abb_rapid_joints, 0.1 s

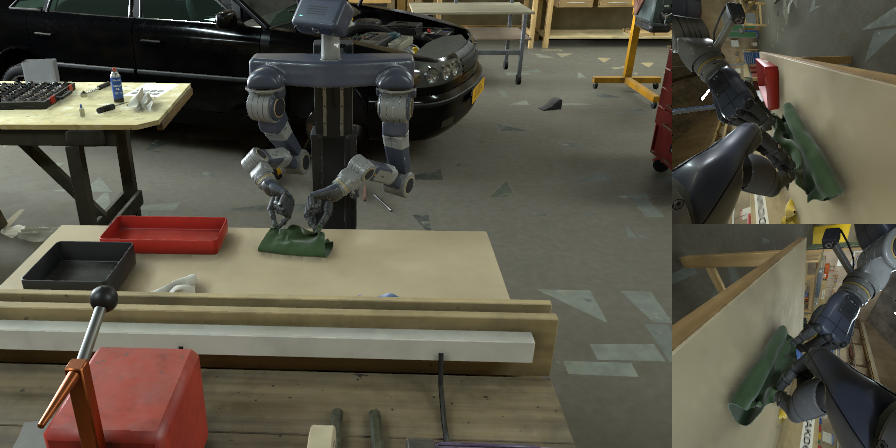R joints 25 -30 -7 135 45 -69 -122, 361 -148 891, 77 -12 -62, 15 99 0, 0, tips 15 41 122, 17 55 124, 7 45 62, -10 43 56, -22 42 51. L joints -12 -11 -19 124 21 -58 -90, 380 -30 891, 78 -11 -62, 14 99 0, 0, tips 15 -37 125, 23 -48 125, 6 -47 126, -10 -43 56, -22 -42 51. Torso joints 563. Base. Camera 2168 138 1744, -90 -5 -43, -5 100 -1
T_ROB_R: MoveAbsJ [24.6,-30.5,-7.4,135.4,45.1,-69.1,-121.8], vmax, fine, tool0;
T_ROB_R: g_MoveTo 0.0;
T_ROB_R: Set_thumb [14.7,40.8,122.3];
T_ROB_R: Set_index [17.1,54.6,123.5];
T_ROB_R: Set_middle [6.6,44.8,62.5];
T_ROB_R: Set_ring [-9.9,43.2,56.0];
T_ROB_R: Set_little [-21.8,41.8,50.8];
T_ROB_L: MoveAbsJ [-11.5,-10.5,-18.8,123.8,20.6,-58.0,-90.2], vmax, fine, tool0;
T_ROB_L: g_MoveTo 0.0;
T_ROB_L: Set_thumb [15.0,-37.5,124.5];
T_ROB_L: Set_index [22.9,-48.3,124.9];
T_ROB_L: Set_middle [5.8,-47.1,125.6];
T_ROB_L: Set_ring [-9.7,-42.9,55.7];
T_ROB_L: Set_little [-21.9,-41.6,51.0];
Set_torso [563.2];
Set_base [0.0,0.0,0.0];

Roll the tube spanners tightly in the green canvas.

T_ROB_R: MoveAbsJ [22.8,-33.5,-5.2,135.3,47.4,-66.4,-124.8], vmax, fine, tool0;
T_ROB_R: Set_thumb [18.4,62.8,112.2];
T_ROB_R: Set_index [21.0,34.4,113.3];
T_ROB_R: Set_middle [6.4,44.6,63.2];
T_ROB_R: Set_ring [-10.2,42.7,55.8];
T_ROB_R: Set_little [-21.4,41.8,50.7];
T_ROB_L: MoveAbsJ [-11.8,-12.5,-18.8,124.1,20.4,-56.6,-91.0], vmax, fine, tool0;
T_ROB_L: Set_thumb [18.4,-66.3,111.0];
T_ROB_L: Set_index [19.3,-34.6,118.9];
T_ROB_L: Set_middle [3.8,-32.8,116.9];
T_ROB_L: Set_ring [-9.8,-43.2,55.5];
T_ROB_L: Set_little [-21.5,-41.5,51.3];
Set_torso [561.9];
Set_base [0.0,0.2,0.0];
